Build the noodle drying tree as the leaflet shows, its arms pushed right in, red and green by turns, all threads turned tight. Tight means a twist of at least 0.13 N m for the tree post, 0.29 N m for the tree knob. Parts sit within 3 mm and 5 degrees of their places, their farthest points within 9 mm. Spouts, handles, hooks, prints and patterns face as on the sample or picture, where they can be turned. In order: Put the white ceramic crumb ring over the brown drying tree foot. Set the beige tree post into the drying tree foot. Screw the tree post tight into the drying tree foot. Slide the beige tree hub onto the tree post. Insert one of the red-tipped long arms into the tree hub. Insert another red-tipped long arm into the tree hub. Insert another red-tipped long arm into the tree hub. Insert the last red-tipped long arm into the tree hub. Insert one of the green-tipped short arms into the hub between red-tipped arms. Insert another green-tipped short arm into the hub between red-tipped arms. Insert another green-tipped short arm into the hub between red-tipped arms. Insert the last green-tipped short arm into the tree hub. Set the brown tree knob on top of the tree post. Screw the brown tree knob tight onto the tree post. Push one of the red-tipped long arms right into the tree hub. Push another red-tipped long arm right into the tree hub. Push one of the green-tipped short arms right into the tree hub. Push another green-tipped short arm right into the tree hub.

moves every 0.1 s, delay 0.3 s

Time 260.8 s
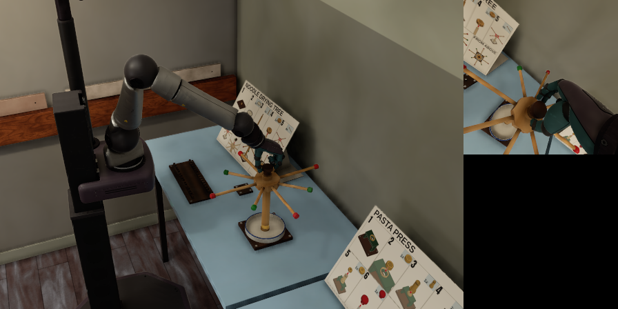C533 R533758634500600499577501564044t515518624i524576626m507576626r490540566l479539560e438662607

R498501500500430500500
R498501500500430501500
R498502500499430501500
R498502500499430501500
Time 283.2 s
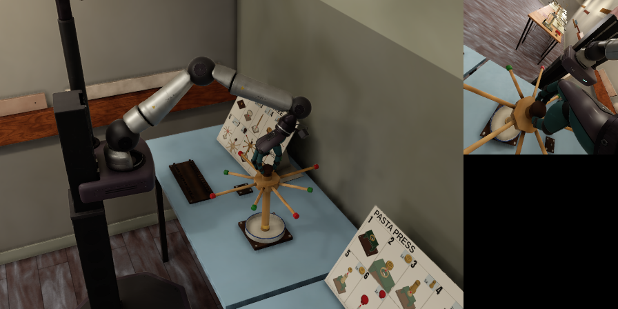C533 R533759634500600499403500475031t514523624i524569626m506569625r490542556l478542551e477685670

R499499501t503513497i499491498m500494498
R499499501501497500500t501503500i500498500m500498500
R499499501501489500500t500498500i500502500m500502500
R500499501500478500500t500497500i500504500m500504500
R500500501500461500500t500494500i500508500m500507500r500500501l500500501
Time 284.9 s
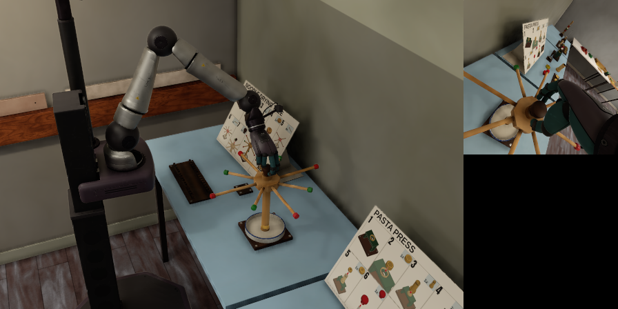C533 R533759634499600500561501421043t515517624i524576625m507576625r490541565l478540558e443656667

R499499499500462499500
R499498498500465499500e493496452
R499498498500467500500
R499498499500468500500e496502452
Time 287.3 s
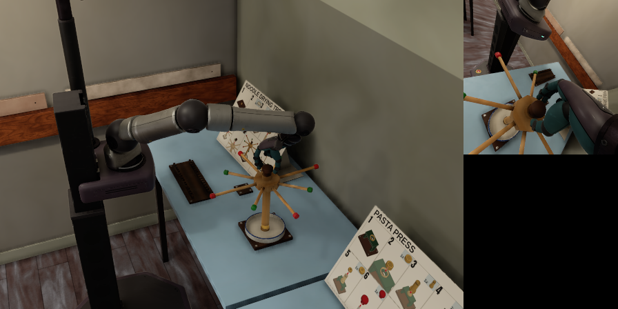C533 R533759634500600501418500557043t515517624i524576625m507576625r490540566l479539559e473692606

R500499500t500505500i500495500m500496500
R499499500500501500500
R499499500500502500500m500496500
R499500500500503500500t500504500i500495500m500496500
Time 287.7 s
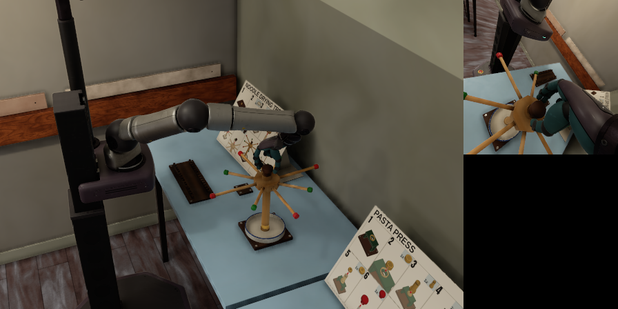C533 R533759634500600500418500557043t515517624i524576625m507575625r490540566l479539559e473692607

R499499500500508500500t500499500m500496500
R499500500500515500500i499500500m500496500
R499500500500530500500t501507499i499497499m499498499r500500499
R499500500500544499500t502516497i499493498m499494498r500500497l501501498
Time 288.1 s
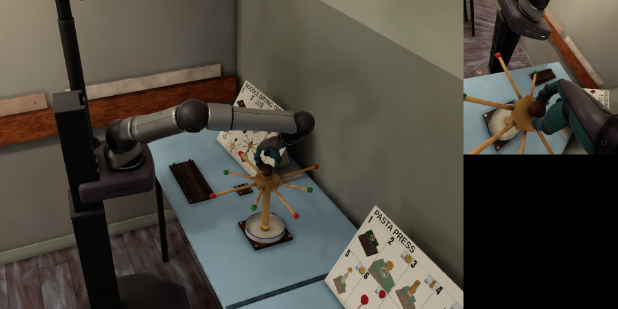C533 R533759634500600500420500560034t514521624i524570626m507570625r490540566l479539559e473692606

R499499499500554499500t502523495i499489498m499491497
R498499500500558499500t502521495i499490498m500491497r500500497l501501497
R498499500500558500500t502521495i498488498m500490497r500500497
R499499501501558499500i498488497r500500497l500500498
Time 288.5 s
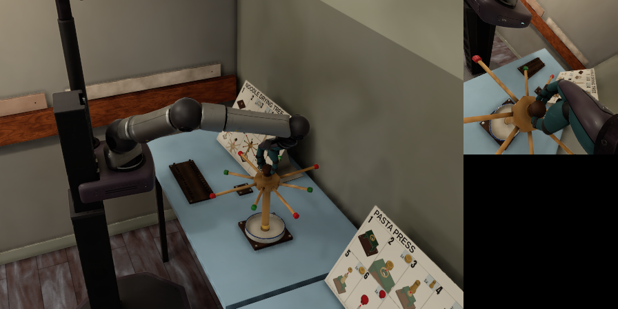C533 R533759634500600499446501584032t515523624i524570625m506569625r490540565l479539558e468689603

R499499500501558499500t503521494r500500497l500500498
R498499500500556499500r500500497l500500498
R498499500500540499500
Ri499489497r500501497l500501498
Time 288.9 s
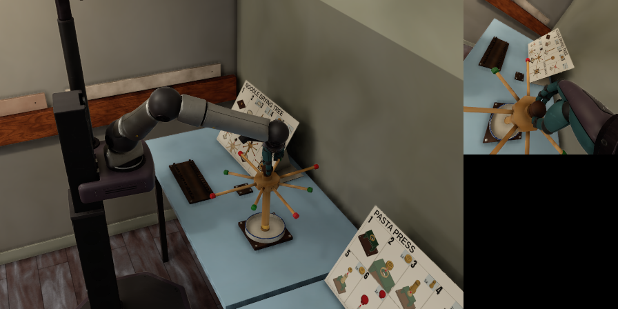C533 R533759634500600499520501598031t514523624i524569625m506569625r490540561l479540555e450674599

hold
R499499500500501500500
Rt505521494r499501499l500501498
hold
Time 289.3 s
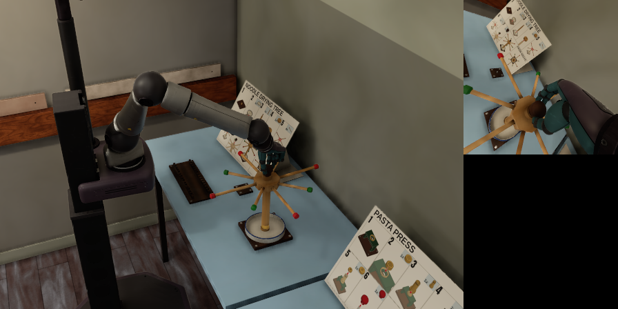C533 R533759634500600500552500585031t513523624i524569625m506569625r491541558l479541553e443667603

R499499501500512500500
R499499501500534500500r500501499
R498499501500551500500
R498500501499557499500
R499500500499554499500t508522495r500501499
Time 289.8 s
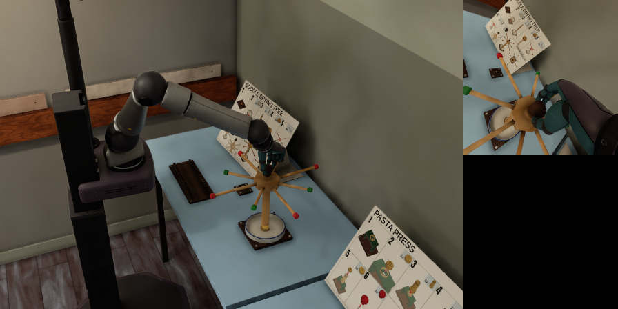C533 R533759634500600500554500584031t513523624i524569625m507569625r490541557l478542551e443667603

R499499500499539499500
R499498500500522499500
Rt510522494
hold
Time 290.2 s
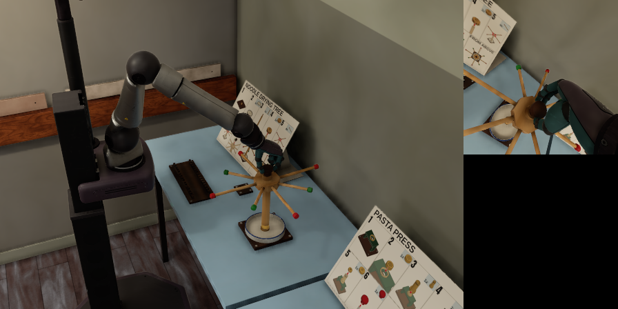C533 R533759634499600500592501539031t510523624i525568625m507569625r490542556l478542551e437656620

hold
R499499500
Rt511522494i497490497m499489496
R499499500500505500500t512530490i497486496m499485495r500500501
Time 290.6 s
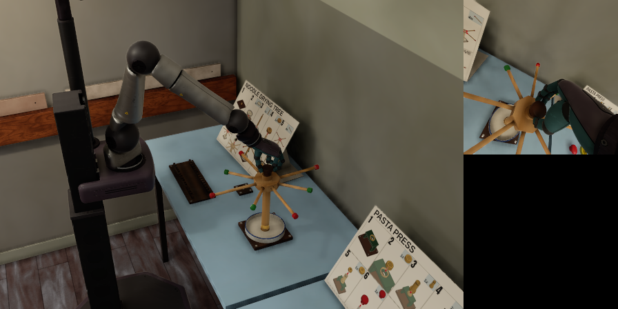C533 R533759634500600500598500520031t511523624i525568625m507569625r490543556l478542551e436654627

R499499500500515500500t513541482i496480493m499480491e500495520
R498500500500525500500t512542481i497479492m499480491e501493535
R499499501500527500500t512543481i497477492m499478491r500501500
R499499501500519500500
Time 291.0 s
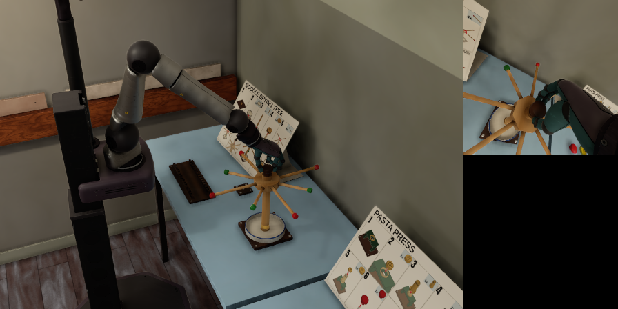C533 R533759634500600500599500515030t512523624i524568625m506569625r490543556l478542551e437653629

R499499500
R499499499500504500500t516543480
hold
Rt518543480m498478490r499500499
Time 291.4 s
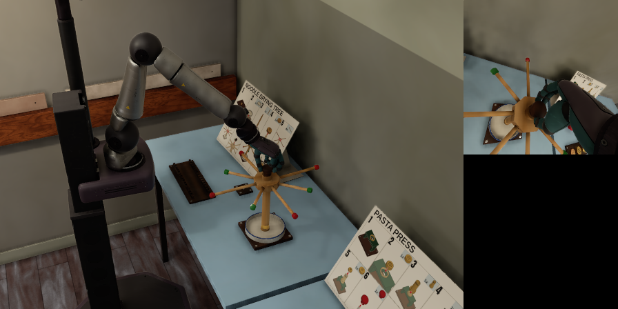C533 R533759634500600500600500492029t509524624i525567625m507569625r490543556l478542551e437652639

R499499500500502500500
R498499500500510500500e500500514
R498500500500520500500e502500529
R499499500500528500500t518543480e503501539
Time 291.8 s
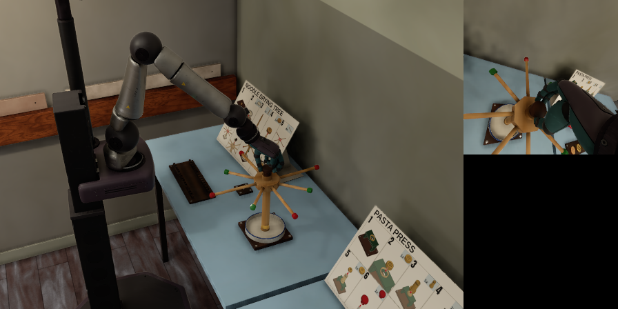C533 R533759634500600500600500491029t510524624i525567625m506569625r490543556l478542551e437652640

R499499500499525500500
R499499500499516499500
Rt520544479i495477491
hold
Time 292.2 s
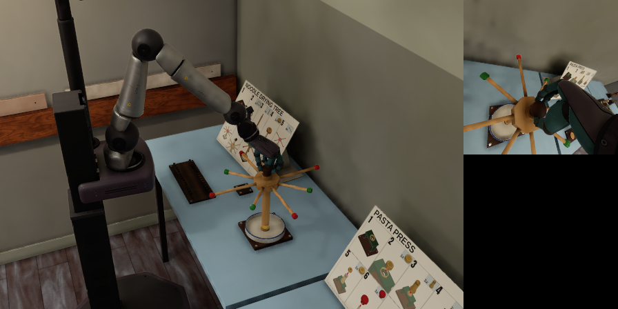C533 R533759634500600500596501471029t509524624i525567625m506569625r489543556l478542551e437652646

hold
R499499499500516501500e504502514
R499499499500530501500
R499499499500532500500
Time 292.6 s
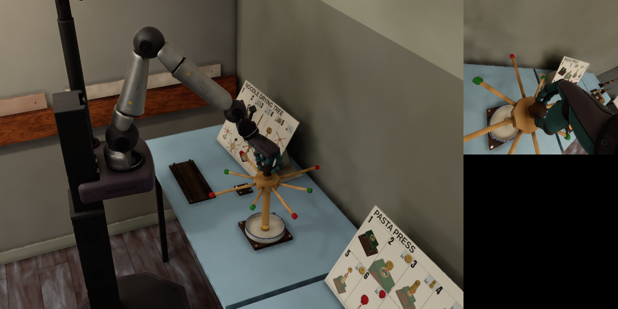C533 R533759634501600499593499464029t508524624i524567625m506569625r489543556l478542551e438652652

R499498499499522499500
R498498499
hold
hold
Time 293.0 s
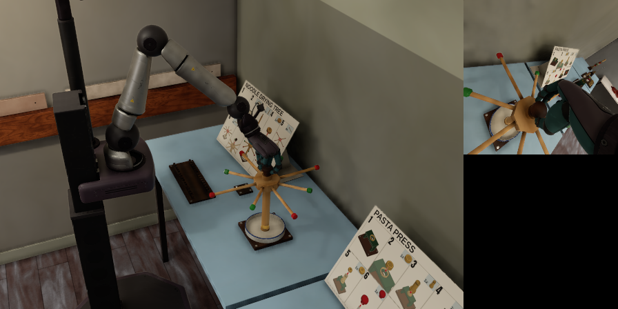C533 R533759634500600500580500440028t506525623i524567625m506569625r489543556l478542551e440653660

hold
Rt517532489i497484495m499483494
Rt506510499i499495499m500495499
Rt500499500i500501500m500501500
R498499498t501496500i500504500m500503500
Rt502494500i499506500m500504500r500500501
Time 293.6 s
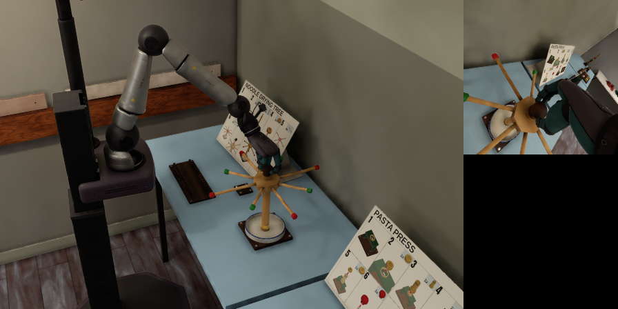C533 R533759634501600499579499438028t505525623i525566625m506570625r489543556l478542551e440653661

Rt507485500i500515500m500514499r500499502l500499501
Rt508489501i499515500m500511500r500498506l501498505
Rt507494501i499507500m500505500r500499504l500498504
Rt504500501r500498506l501498504
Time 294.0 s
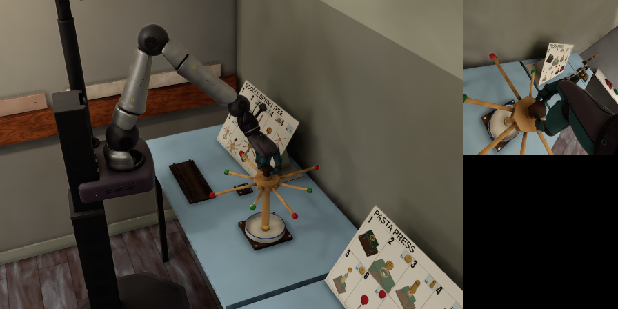C533 R533759634500600499578499437038t505520623i525572625m506574626r490543556l478542551e440653661

Rt503502500r500499505l500499505
Rt502501500
hold
R499497500r500500501
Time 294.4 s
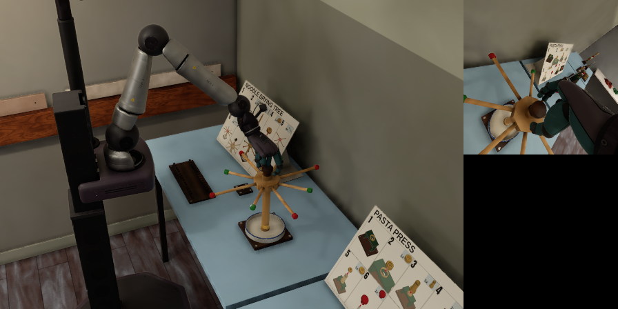C533 R533759634500600499577499437055t513512624i524582625m506581626r490541562l478539556e440654661

R499487500
R498477502501499500500l501500500
R495472509500494500500
R491475518500488500500
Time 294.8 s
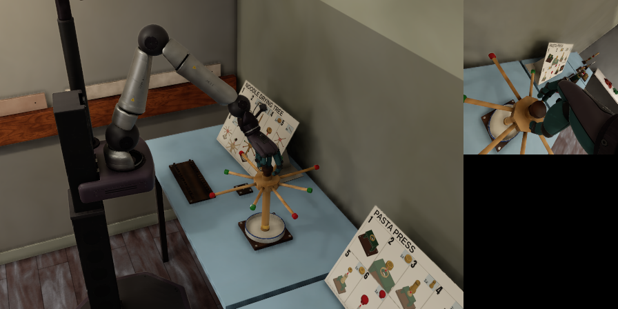C533 R533758634500600499577499437054t515513624i524581625m506581626r490540566l478539559e439653661

R487485528500482500500
R485494533500479500500
R484501534500478501500
R484505534500478500500
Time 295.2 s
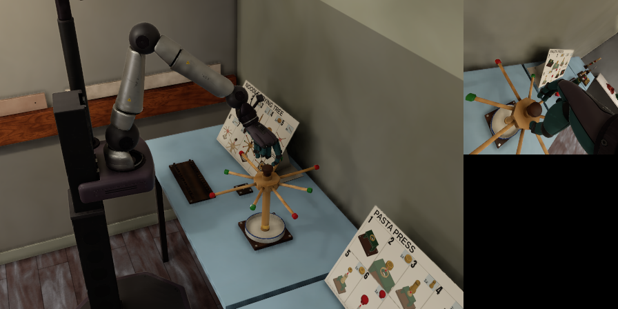C533 R531750638500600499582499443054t515513624i524581625m506581626r490540566l479539559e434651658

R484507533501477500500
R484509533501477500500
R484510531500477500500
R485512531500477500500
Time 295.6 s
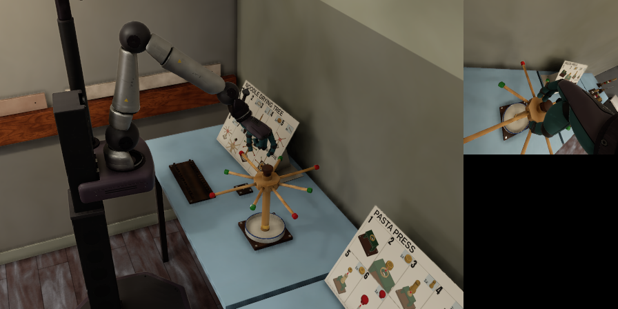C533 R526750650500600499594499466054t515513624i524581625m506581626r490540566l479539559e427649655

R484514530500477500500
R485515530501478500500
R484516530501478500500
R484517530500478501500
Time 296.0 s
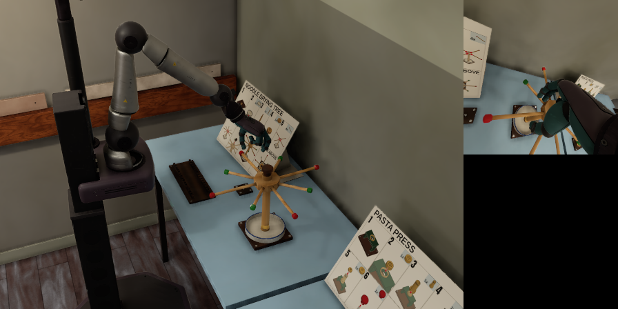C533 R521755662500600499600500497054t515513624i524581625m506581626r490540566l479539559e424648652

R484517530500477500500
R484519530500478500500
R486524526501481500500
R489528520501485500500
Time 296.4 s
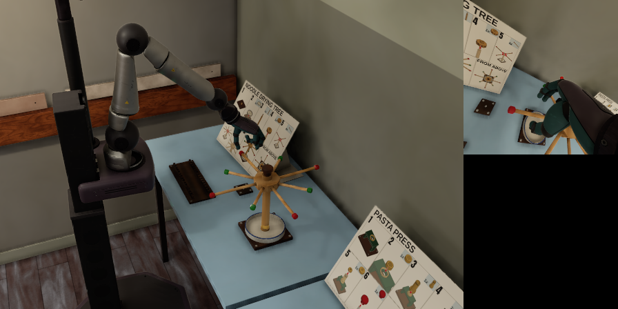C533 R516760671500600499598500519054t515513624i524581625m506581626r490540566l479539559e426648649

R493530512501491500500
R496526505500495500500
R498517501
hold
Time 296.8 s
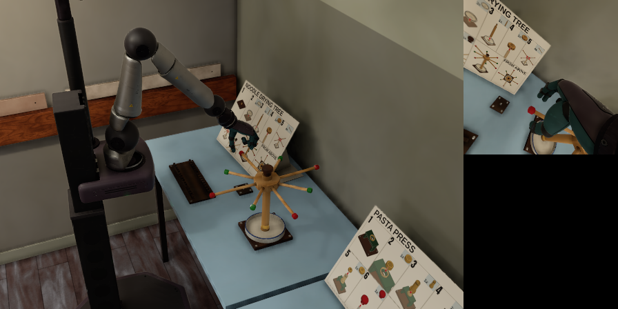C533 R512768680500600499592500540054t515513624i524581625m506581626r490540566l479539559e433650644

hold
hold
hold
hold
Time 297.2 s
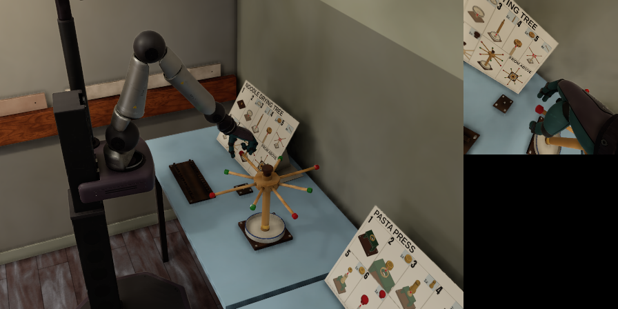C533 R512774681500600499590500543054t515513624i524581625m506581626r490540566l479539559e439652644

hold
hold
R499499498
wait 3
Rt500501500i500499500m500498500
Rt500505500i500495500m500495500
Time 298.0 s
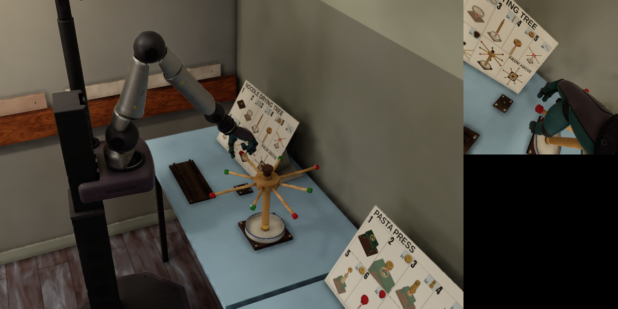C533 R512774680500600499591500542054t515513624i524581625m506581626r490540566l479539559e439652643

Rm500494500
Rt500505500i500495500m500494500
Rt500504500i500495500m500494500
Rt500504500i500495500m500494500
Rt500504500i500495500m500494500
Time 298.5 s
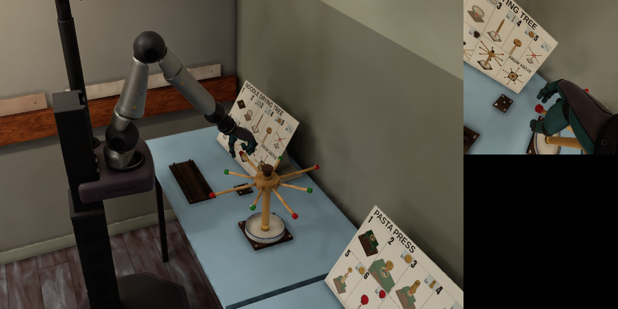C533 R512774680500600499591500542044t515517624i524576625m506575626r490540566l479539559e439652643

Rt500504500i500495500m501494500
Rt500504500i500495500m501494500
Rt500504500i500495500m500494500
Rt500504500i500495500m500494500
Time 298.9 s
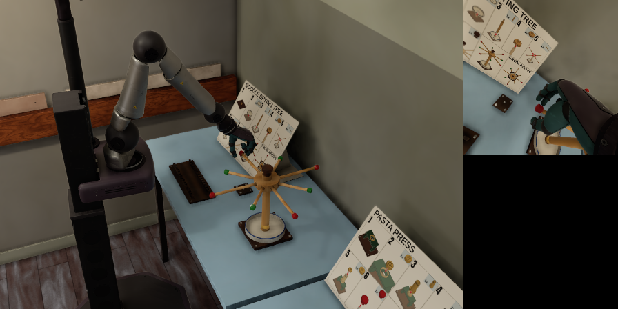C533 R512774680500600499591500542034t515521624i524571625m506569626r490540566l479539559e439652643

Rt500504500i500495500m500494500
Rt500504500i500495500m500494500
Rt500505500i500495500m500494499
Rt500505500i500495500m500499499
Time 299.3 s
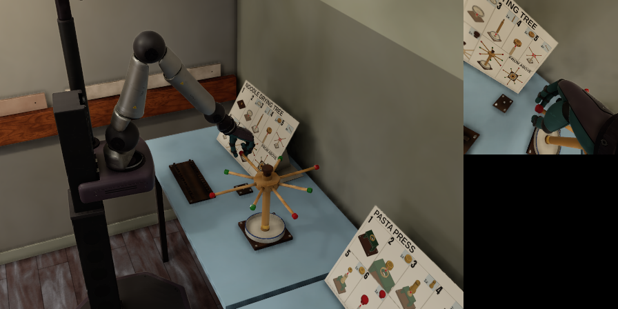C533 R512774680500600499591500542023t515525624i524565625m506562626r490540566l479539559e439652643

Rt500505500i500495500
Rt500499500i500495500
Rt500506499i499497499m499496499
Rt501516495i498493497m499491496r500500498l500501498
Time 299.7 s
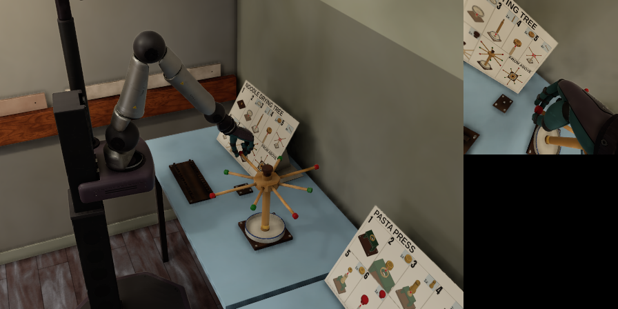C533 R512774680500600499591500542014t515530625i524559626m507558626r490540566l479539559e439652643

Rt501518495r500500497l501500497
Rt502519493i499491496m500491496
Rt502520493r500500497l501501497
Rt502519493r500500497l501500497
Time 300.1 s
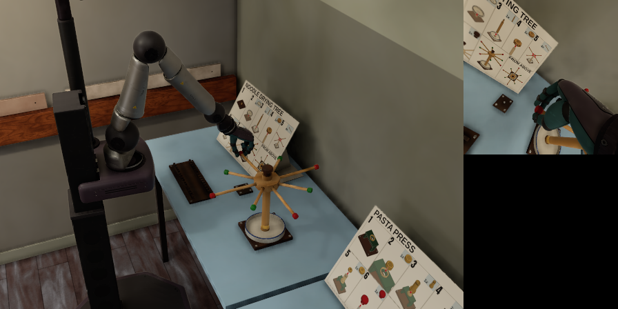C533 R512774680500600499591500542011t515532624i523558625m506557625r490540564l479539558e439652643

Ri498491497m499491496
Rr500501497l500500498
hold
hold
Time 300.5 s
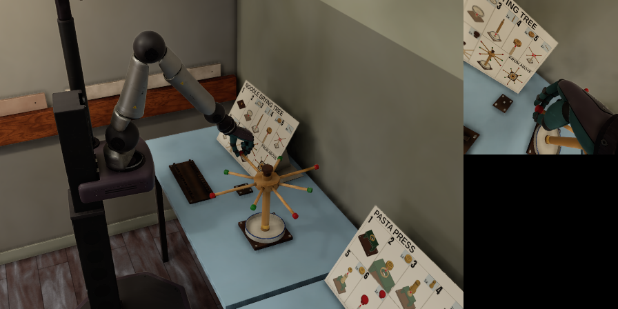C533 R512774680500600499591500542010t515533624i524558625m506557625r490540561l479539554e439652643

R502498500t501517494i498490496r500501497l500501498
R504497501
R505497502
R505497502
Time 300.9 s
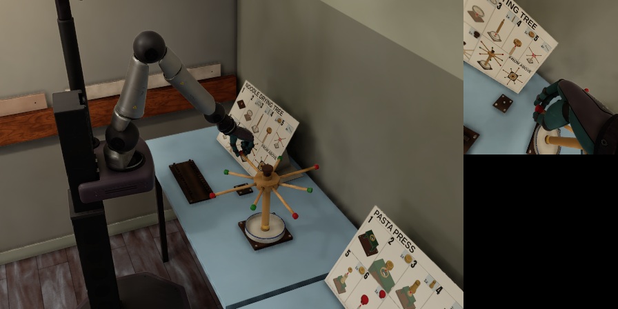C533 R512774680500600499591500543010t515533624i524558625m506557625r490541558l479540553e439652643

Rr500501499l500501499
R501498500
hold
hold
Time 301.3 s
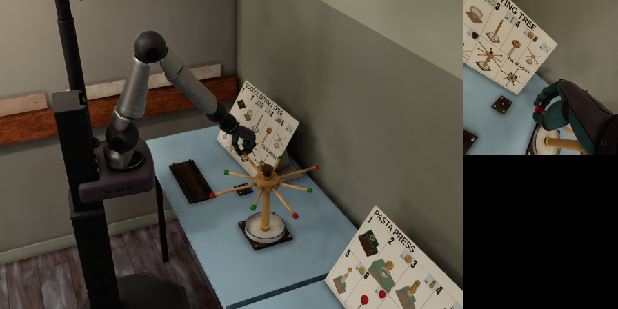C533 R514773681500600499591500542009t516533624i524557625m506557625r490542556l478541551e440652644

Rt500509498i499495499m500495498
Rt499500500i500499500m500499500
Rt500498500i500502500m500502500
Rt500496500i500504500m500504500
Rt500490500i500512500m500513500r500499502l500499501
Rt500485500i500518499m500520499r500497503l500499503
Rt500490500i499514500m500514500r500498506l501497504
